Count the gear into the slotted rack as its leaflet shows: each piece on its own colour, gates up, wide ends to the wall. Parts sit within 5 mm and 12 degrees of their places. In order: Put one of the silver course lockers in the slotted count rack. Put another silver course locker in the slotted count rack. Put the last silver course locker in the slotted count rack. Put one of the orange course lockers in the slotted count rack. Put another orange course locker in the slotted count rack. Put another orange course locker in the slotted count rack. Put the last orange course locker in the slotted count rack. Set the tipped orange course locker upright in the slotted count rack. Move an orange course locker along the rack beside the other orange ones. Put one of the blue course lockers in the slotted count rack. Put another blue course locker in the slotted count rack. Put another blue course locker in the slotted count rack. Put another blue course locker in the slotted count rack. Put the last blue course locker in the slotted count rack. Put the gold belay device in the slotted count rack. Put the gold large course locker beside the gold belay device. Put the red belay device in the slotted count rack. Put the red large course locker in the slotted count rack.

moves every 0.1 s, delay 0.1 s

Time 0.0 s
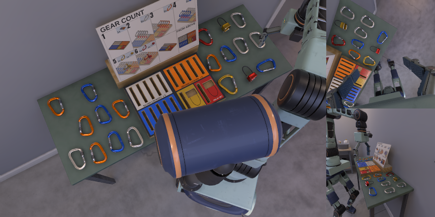C571 R612710384500600501595500468138e578626304

hold
B501499502
B502495509
B505490518
B507486527
B510482535
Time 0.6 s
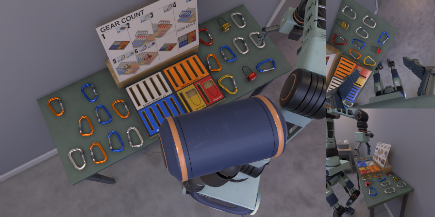C571 R611710386500600501596500472138e580626305

B512478543
B514474549
B516471555
B517468560
B518467564
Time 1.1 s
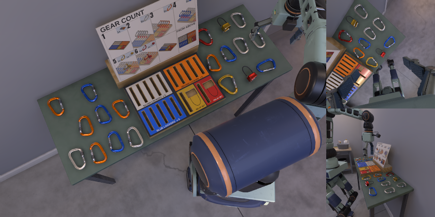C571 R605710396500600501599500490138e589626310

B519466567
B520465569
B520464569
B520465567
B520465567
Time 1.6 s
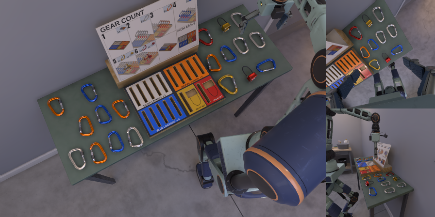C571 R594710408500600501599500515138e600626320

B519467564
B517470559
B515472554
B513475548
B512478541
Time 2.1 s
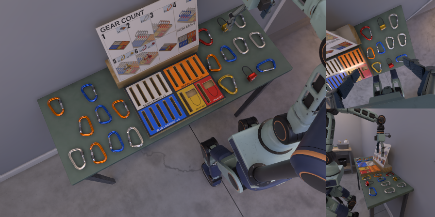C571 R582710416500600500593500538138e608626332

B510482534
B507487526
B504492517
B502496508
hold
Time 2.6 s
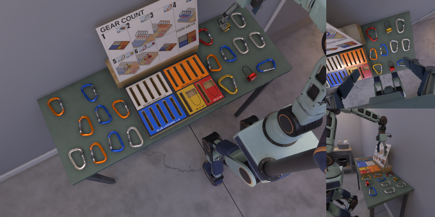C571 R576710418500600500588500547138e611626339

hold
hold
hold
R501499501500499501460
R502499502501497502460
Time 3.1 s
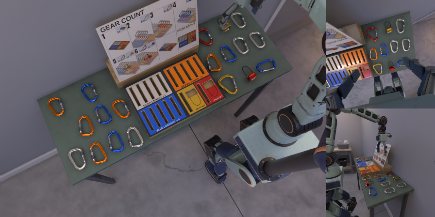C571 R576710418499600500588500547138e611626339

R506506506503493505460
R510516510505489508460
R515526514506484511460
R518534517507479514460
R519540519509477516460
